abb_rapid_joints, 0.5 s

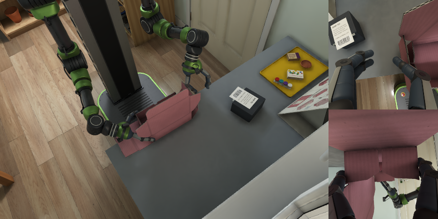R joints 12 -3 88 68 -57 166, 504 -106 767, 3 87 -50, -100 2 -2, 126, tips 0 -90 136, 12 77 144, -12 82 140. L joints 8 -3 116 38 -97 63, 538 207 853, 57 3 -82, -24 -95 -20, 42, tips 0 30 145, 12 -29 147, -12 -29 147. Torso joints 584. Base. Camera 1076 -255 1845, -47 22 -86, 55 83 -9
T_ROB_R: MoveAbsJ [12.5,-3.2,87.5,67.8,-57.1,166.3], vmax, fine, tool0;
T_ROB_R: g_MoveTo 126.1;
T_ROB_R: Set_thumb [0.0,-89.5,135.8];
T_ROB_R: Set_index [11.5,77.2,144.5];
T_ROB_R: Set_middle [-11.5,82.5,139.9];
T_ROB_L: MoveAbsJ [7.6,-2.6,116.2,38.5,-96.9,63.5], vmax, fine, tool0;
T_ROB_L: g_MoveTo 42.1;
T_ROB_L: Set_thumb [0.0,30.1,145.3];
T_ROB_L: Set_index [11.5,-29.3,146.8];
T_ROB_L: Set_middle [-11.5,-28.8,146.6];
Set_torso [583.5];
Set_base [0.0,0.0,0.0];

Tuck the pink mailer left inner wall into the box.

T_ROB_R: MoveAbsJ [12.4,-3.2,87.3,68.0,-56.9,165.8], vmax, fine, tool0;
T_ROB_R: Set_thumb [0.0,-85.6,137.8];
T_ROB_R: Set_index [11.5,67.3,148.5];
T_ROB_R: Set_middle [-11.5,84.8,138.9];
T_ROB_L: MoveAbsJ [-2.8,-4.9,116.9,34.9,-86.7,73.4], vmax, fine, tool0;
T_ROB_L: g_MoveTo 42.6;
T_ROB_L: Set_thumb [0.0,30.6,145.3];
T_ROB_L: Set_index [11.5,-28.9,146.8];
T_ROB_L: Set_middle [-11.5,-29.0,146.4];
Set_base [0.0,-0.1,0.0];
